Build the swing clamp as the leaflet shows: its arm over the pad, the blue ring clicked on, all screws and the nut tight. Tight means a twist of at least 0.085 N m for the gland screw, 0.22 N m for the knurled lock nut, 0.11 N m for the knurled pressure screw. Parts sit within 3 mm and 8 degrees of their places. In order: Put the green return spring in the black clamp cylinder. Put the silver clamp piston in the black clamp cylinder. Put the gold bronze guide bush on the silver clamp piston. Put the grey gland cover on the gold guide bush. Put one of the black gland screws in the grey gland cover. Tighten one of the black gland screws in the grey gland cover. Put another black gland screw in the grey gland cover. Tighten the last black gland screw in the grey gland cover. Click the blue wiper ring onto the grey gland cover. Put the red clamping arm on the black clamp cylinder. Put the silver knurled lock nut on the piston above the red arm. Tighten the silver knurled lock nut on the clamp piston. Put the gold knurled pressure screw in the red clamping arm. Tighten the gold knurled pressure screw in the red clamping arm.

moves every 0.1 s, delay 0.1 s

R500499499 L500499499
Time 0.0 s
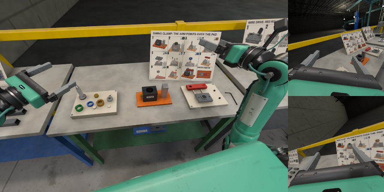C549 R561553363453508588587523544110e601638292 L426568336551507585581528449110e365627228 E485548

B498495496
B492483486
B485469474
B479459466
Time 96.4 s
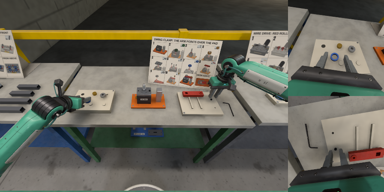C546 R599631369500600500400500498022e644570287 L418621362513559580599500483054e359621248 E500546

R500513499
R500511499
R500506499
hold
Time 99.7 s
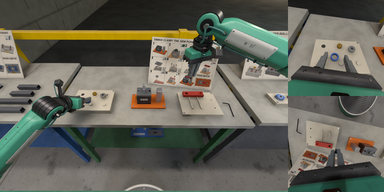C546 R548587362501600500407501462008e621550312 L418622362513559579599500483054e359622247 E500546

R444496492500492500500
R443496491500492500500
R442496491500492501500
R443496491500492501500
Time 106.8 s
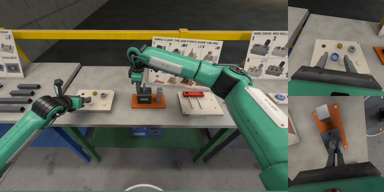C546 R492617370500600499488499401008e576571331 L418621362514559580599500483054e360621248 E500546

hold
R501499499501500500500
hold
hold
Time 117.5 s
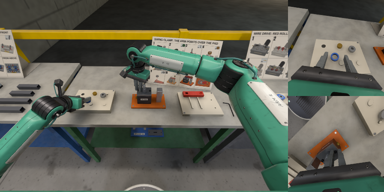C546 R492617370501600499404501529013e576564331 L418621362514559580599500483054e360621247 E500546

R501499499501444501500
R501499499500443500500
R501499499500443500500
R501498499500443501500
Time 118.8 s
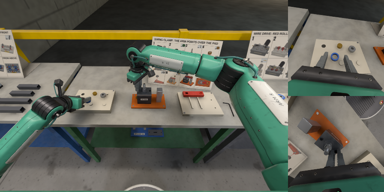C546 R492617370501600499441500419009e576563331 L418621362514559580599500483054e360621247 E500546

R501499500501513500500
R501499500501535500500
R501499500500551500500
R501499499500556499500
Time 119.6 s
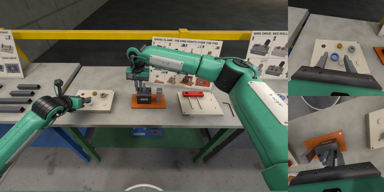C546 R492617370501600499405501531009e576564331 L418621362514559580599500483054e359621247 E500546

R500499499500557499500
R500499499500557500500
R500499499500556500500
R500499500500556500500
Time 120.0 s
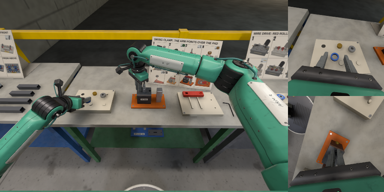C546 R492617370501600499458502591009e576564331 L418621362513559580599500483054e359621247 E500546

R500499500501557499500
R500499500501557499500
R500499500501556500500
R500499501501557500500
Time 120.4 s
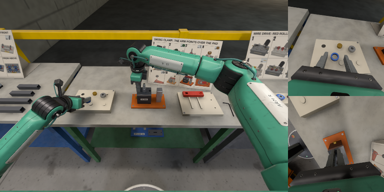C546 R492617370502600499529501596009e576565331 L418621362513559580599500483054e359621247 E500546

R500499501501556500500
R500499501501557500500
R500499501501556500500
R500499501501557499500e497506500
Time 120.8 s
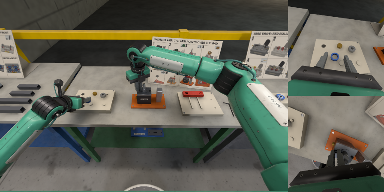C546 R492617370501600499594500535009e576566331 L418621362513559580599500483054e359621248 E500546

R500499502501557499500
R501499502501556499500
R501499502501556500500
R501499502501558499500
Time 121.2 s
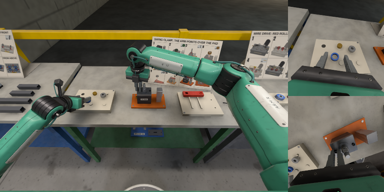C546 R492617370501600499589499455009e576568331 L418621362514559580599500483054e359621248 E500546

R501499502501558499500
R501499501501556499500
R502499501501557500500
R502499501500557500500
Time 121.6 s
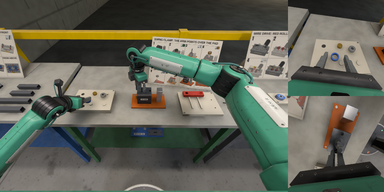C546 R492617370501600499528499404009e576570331 L418621362514559580599500483054e360621248 E500546

R502499501500545499500
R502499501500523499500
hold
hold
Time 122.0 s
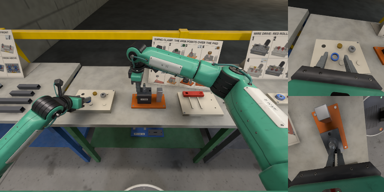C546 R492617370501600499487499401009e575570331 L418621362514559580599500483054e360621248 E500546

hold
hold
R502499500501500500514
R502499500501500500505
hold
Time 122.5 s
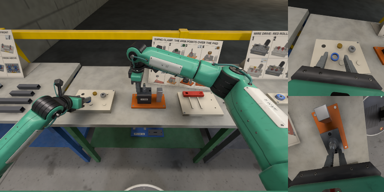C546 R492617370501600499486499401021e575570331 L418621362514559579599500483054e360621247 E500546

R501499499
R501499499500487500500
R501499499500465501500
R501499499500449501500
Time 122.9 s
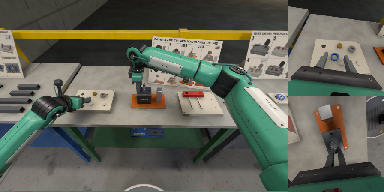C546 R492617370501600499499499400014e575570331 L418621362514559580599500483054e360621247 E500546

R501499499500444501500
R501499499500444501500
R501498499501444501500
R501498499501443501500
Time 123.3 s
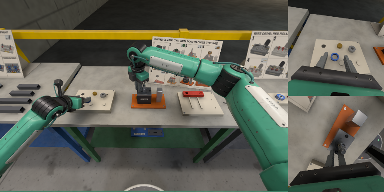C546 R492617370501600499579499438014e576568331 L418621362514559580599500483054e360621247 E500546

R501499499500443500500
R501500499500443500500
R501499499500443501500
R501498499500443501500
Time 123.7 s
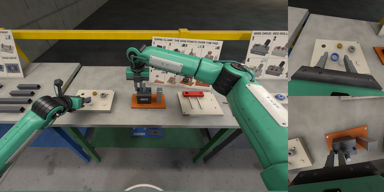C546 R492617370501600499600499506014e576567331 L418621362514559579599500483054e360621247 E500546

R501498499500444501500
R501499499500444501500
R501499499500444501500
R501499499500443501500
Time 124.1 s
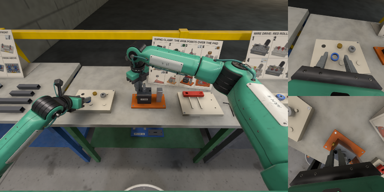C546 R492617370501600499563500577014e576566331 L418621362514559580599500483054e359621247 E500546

R501499499500443501500
R501499499500444501500
R501499498500444501500
R501499498500443501500
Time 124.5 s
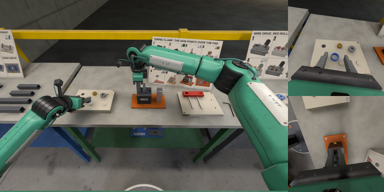C546 R492617370501600499486501599014e576565331 L418621362514559580599500483054e359621247 E500546

R501499499500443501500
R501499499500443501500
R501499499500444501500
R501499499500443501500
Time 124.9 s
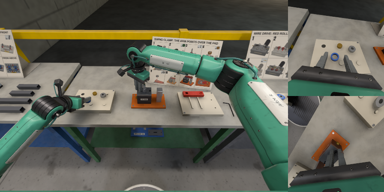C546 R492617370501600499412501548014e576564331 L418621362514559580599500483054e359621247 E500546

R501499500501444501500
R501499499501444501500
R501499499500443500500
R501499499500442500500
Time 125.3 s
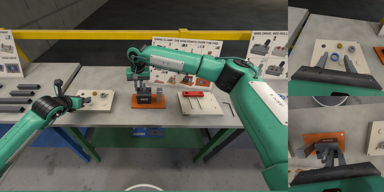C546 R492617370501600499402500478014e577563331 L418621362514559579599500483054e359621247 E500546

R500499499500443501500
R501498499500456501500
R501498499500478500500
R501499499
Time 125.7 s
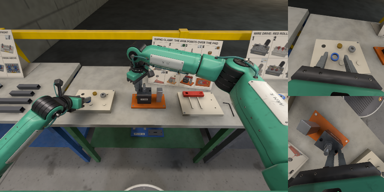C546 R492617370501600499439500420014e576563331 L418621362514559579599500483054e359621247 E500546

hold
hold
R501499499500500500487
hold
hold
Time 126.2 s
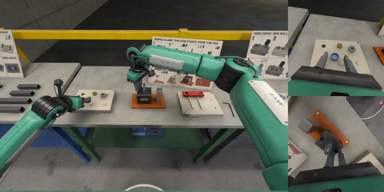C546 R492617370501600499441500419012e576563331 L418621362514559580599500483054e359621247 E500546

hold
R501499499501513500500
R501499499501535500500
R501499499500551500500
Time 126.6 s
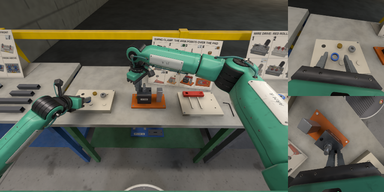C546 R492617370501600500431501428008e576563331 L418621362514559579599500483054e360621247 E500546

R501499499500555500500
R501499499500556500500
R501499499500556500500
R501499499500557500500
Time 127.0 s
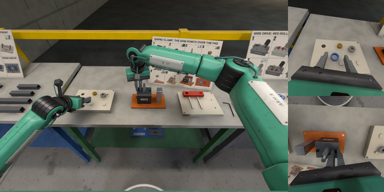C546 R492617370501600500401501489008e576563331 L418621362514559579599500483054e359621247 E500546

R500499499500557500500
R500499499500557499500
R500499499500557499500
R500499499500557500500
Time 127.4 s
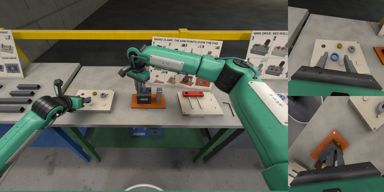C546 R492617370501600499432502573008e576564331 L418621362513559580599500483054e359621247 E500546

R500499500500557500500
R500499500500556500500
R500499500501557500500
R500499500501557499500
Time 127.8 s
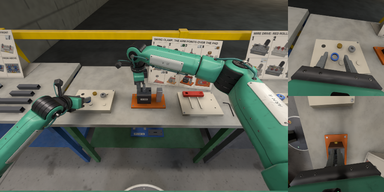C546 R492617370501600499508501600008e576565331 L418621362513559580599500483054e359621248 E500546

R500499500500556500500
R500499501500557500500
R500499501501557500500
R500499501501557499500
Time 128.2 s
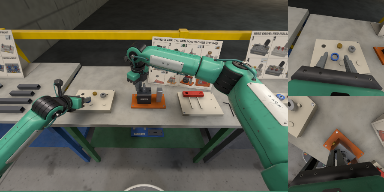C546 R492617370501600499572500570008e576565331 L418621362514559580599500483054e359621248 E500546

R500499501501557499500
R500499501501557500500e498507500
R501499501501557500500
R501499501501556499500
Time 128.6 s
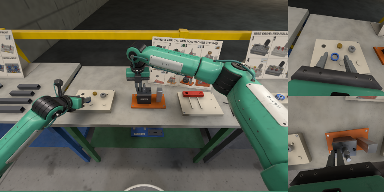C546 R492617370501600499600499494008e576567331 L418621362514559580599500483054e359621248 E500546

R501499501501557499500
R501499501501557499500
R501499501500557499500
R501499501500556499500
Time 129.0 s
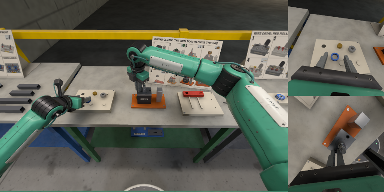C546 R492617370501600499564499423008e576568331 L418621362514559580599500483054e359621248 E500546

R501499501501556499500
R501499501501545499500
R502499501500523500500
hold
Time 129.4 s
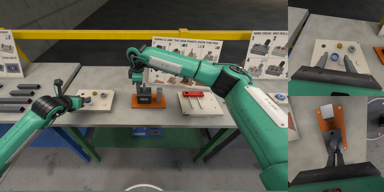C546 R492617370501600499493499400008e575570331 L418621362514559580599500483054e359621248 E500546

hold
hold
hold
R502499500501500500514
R502499500501500500505
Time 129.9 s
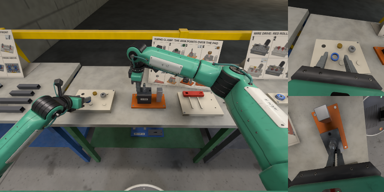C546 R492617370501600499487499401011e576570331 L418621362514559580599500483054e360621248 E500546

R501499500
hold
hold
hold
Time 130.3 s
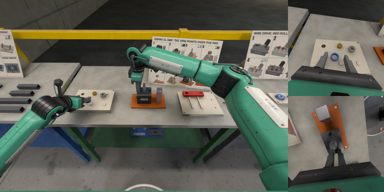C546 R492617370501600499487499401013e576570331 L418621362514559580599500483054e359621247 E500546

R501499499500487500500
R501499499500465500500
R501499499500450501500
R501499499500445501500
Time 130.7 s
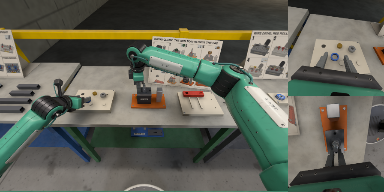C546 R492617370501600499529499404013e576569331 L418621362514559580599500483054e359621247 E500546

R502499499500443501500
R501499499501442501500
R501499499501443501500
R501499499500444500500
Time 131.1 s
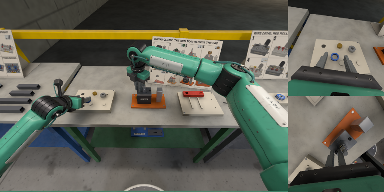C546 R492617370501600499585499448013e576568331 L418621362514559580599500483054e359621247 E500546

R501499499500444500500
R500499499500443501500
R501498499500444501500
R501498499500444501500
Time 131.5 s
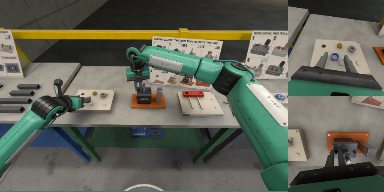C546 R492617370501600499593499537013e576566331 L418621362514559580599500483054e359621247 E500546

R501499499500444501500
R501499499500443501500
R501499499500443501500
R501499499500443501500
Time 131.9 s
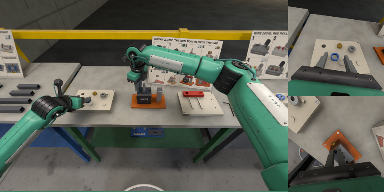C546 R492617370501600499536500593013e576565331 L418621362514559580599500483054e359621247 E500546

R501499499500443501500
R501499499500444501500
R501499499500443501500
R501499499500443501500
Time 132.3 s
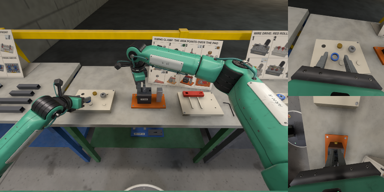C546 R492617370501600499457501590013e576564331 L418621362514559580599500483054e359621247 E500546

R501499499500443501500
R501499499500444501500
R501499499500443501500
R501499499501444501500
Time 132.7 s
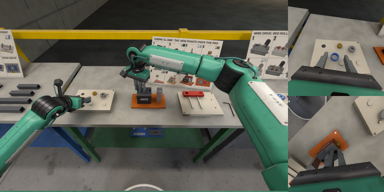C546 R492617370501600499408501539013e576564331 L418621362514559580599500483054e359621247 E500546

R501499499501443501500
R501499499500444500500
R501499499500444500500
R500499499500443501500
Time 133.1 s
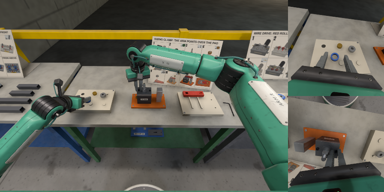C546 R492617370501600499413501450013e576563331 L418621362514559580599500483054e359621247 E500546

R501499499500455501500
R501499499500477500500
hold
hold
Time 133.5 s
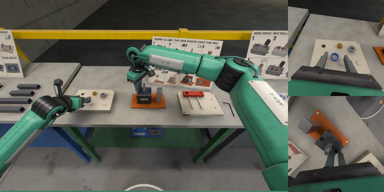C546 R492617370501600499441500419013e576562331 L418621362514559580599500483054e359621247 E500546

hold
R501499499500500500487
hold
hold
hold
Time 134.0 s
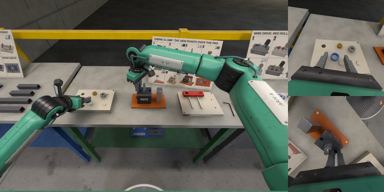C546 R492617370501600499441500419009e576562331 L418621362514559580599500483054e359621247 E500546

R502499499500513500500
R502499499500535500500
R501499499500551500500
R501499499500556499500
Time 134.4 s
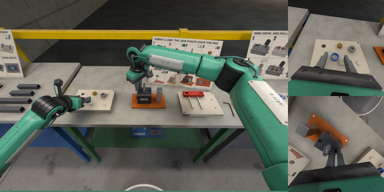C546 R492617370501600499419500442009e576563331 L418621362514559579599500483054e360621247 E500546

R501499499500557499500
R501499499500556499500
R501499498500557500500
R500499498500557499500
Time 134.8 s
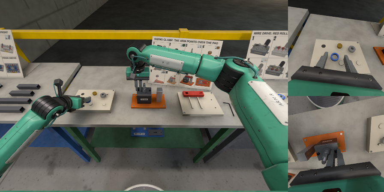C546 R492617370501600499402501520009e576563331 L418621362514559580599500483054e359621247 E500546

R500499499500557499500
R500499499500556499500
R499499499500557500500
R499499499500557500500
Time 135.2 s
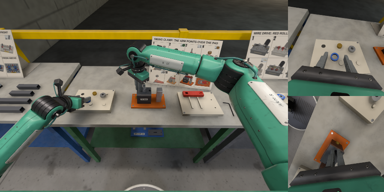C546 R492617370501600499448502586009e576564331 L418621362513559580599500483054e359621247 E500546

R499499499501557500500
R499499500501557499500
R499499500500557500500
R499499501500557500500
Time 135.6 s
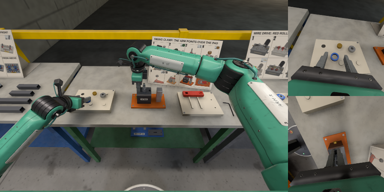C546 R492617370502600499529500596009e576564331 L418621362513559580599500483054e359621248 E500546

R499499501501556500500
R499499501501557500500
R499499501501557500500
R500499502501556500500e498506500
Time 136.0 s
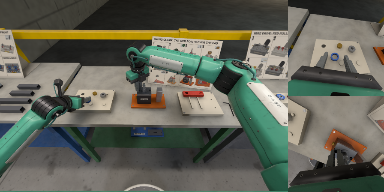C546 R492617370501600498590499545009e576565331 L418621362513559580599500483054e359621248 E500546

R500499502501557500500
R500499502501557499500
R500499502501557499500
R501499502501557499500
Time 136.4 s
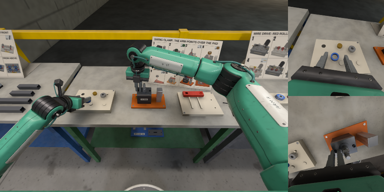C546 R492617370501600498594498465009e575568331 L418621362514559580599500483054e359621248 E500546

R501499502501558499500
R501499502501557499500
R502499501501557499500
R502499501501557499500
